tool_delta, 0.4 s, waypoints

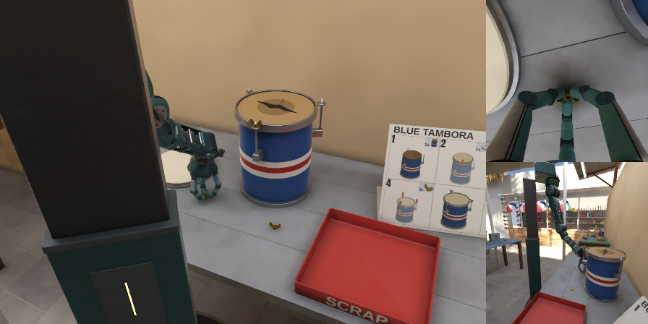R -160 816 1043, 0 100 0, 36 0 -93, 13, tips 0 -13 151, 13 7 152, -14 8 152. Base. Camera 831, -2 55 83, 100 4 0

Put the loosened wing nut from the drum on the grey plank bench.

R498501501501500499517t500491501i508505501m492505501 B500500501
